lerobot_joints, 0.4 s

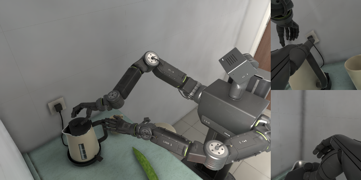R joints -39 135 26 88 -132 50 -41, 678 -441 260, 72 -3 -69, 31 -89 35, 42, tips 13 12 105, 18 67 105, 3 67 105, -10 67 103, -23 69 92. L joints 87 -18 -91 57 61 -18 43, 518 -359 143, 9 -60 -80, -52 65 -55, 23, tips 46 -87 62, 22 -116 87, 5 -130 84, -15 -122 82, -34 -103 72. Torso joints 594. Camera 907 215 923, -53 -59 -61, -74 67 0
{"right_j1.pos": -39.1, "right_j2.pos": 135.3, "right_j3.pos": 26.2, "right_j4.pos": 87.6, "right_j5.pos": -132.0, "right_j6.pos": 50.5, "right_j7.pos": -41.2, "right_grip.pos": 52, "right_thumb_x.pos": 12.7, "right_thumb_y.pos": 12.2, "right_thumb_z.pos": 104.6, "right_index_x.pos": 17.7, "right_index_y.pos": 66.6, "right_index_z.pos": 105.0, "right_middle_x.pos": 3.4, "right_middle_y.pos": 66.6, "right_middle_z.pos": 105.4, "right_ring_x.pos": -10.0, "right_ring_y.pos": 66.9, "right_ring_z.pos": 102.5, "right_little_x.pos": -23.2, "right_little_y.pos": 69.0, "right_little_z.pos": 91.6, "left_j1.pos": 86.7, "left_j2.pos": -17.7, "left_j3.pos": -90.6, "left_j4.pos": 56.7, "left_j5.pos": 61.0, "left_j6.pos": -18.0, "left_j7.pos": 42.6, "left_grip.pos": 29, "left_thumb_x.pos": 46.4, "left_thumb_y.pos": -87.2, "left_thumb_z.pos": 62.4, "left_index_x.pos": 21.9, "left_index_y.pos": -115.9, "left_index_z.pos": 86.9, "left_middle_x.pos": 4.6, "left_middle_y.pos": -130.0, "left_middle_z.pos": 84.0, "left_ring_x.pos": -14.9, "left_ring_y.pos": -121.6, "left_ring_z.pos": 82.0, "left_little_x.pos": -33.6, "left_little_y.pos": -102.9, "left_little_z.pos": 72.0, "t1.pos": 594.4}

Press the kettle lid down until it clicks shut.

{"right_j1.pos": -43.3, "right_j2.pos": 135.6, "right_j3.pos": 26.6, "right_j4.pos": 86.0, "right_j5.pos": -135.7, "right_j6.pos": 49.3, "right_j7.pos": -37.3, "right_grip.pos": 52, "right_thumb_x.pos": 12.8, "right_thumb_y.pos": 12.1, "right_thumb_z.pos": 104.6, "right_index_x.pos": 17.7, "right_index_y.pos": 66.8, "right_index_z.pos": 105.0, "right_middle_x.pos": 3.4, "right_middle_y.pos": 66.3, "right_middle_z.pos": 105.2, "right_ring_x.pos": -9.8, "right_ring_y.pos": 66.7, "right_ring_z.pos": 102.3, "right_little_x.pos": -23.3, "right_little_y.pos": 69.0, "right_little_z.pos": 91.6, "left_j1.pos": 86.9, "left_j2.pos": -17.9, "left_j3.pos": -91.0, "left_j4.pos": 56.3, "left_j5.pos": 62.5, "left_j6.pos": -18.1, "left_j7.pos": 41.8, "left_grip.pos": 27, "left_thumb_x.pos": 46.9, "left_thumb_y.pos": -87.2, "left_thumb_z.pos": 62.5, "left_index_x.pos": 22.0, "left_index_y.pos": -119.1, "left_index_z.pos": 82.6, "left_middle_x.pos": 1.5, "left_middle_y.pos": -123.9, "left_middle_z.pos": 90.7, "left_ring_x.pos": -15.0, "left_ring_y.pos": -121.7, "left_ring_z.pos": 81.9, "left_little_x.pos": -33.7, "left_little_y.pos": -102.9, "left_little_z.pos": 72.0, "t1.pos": 594.3}
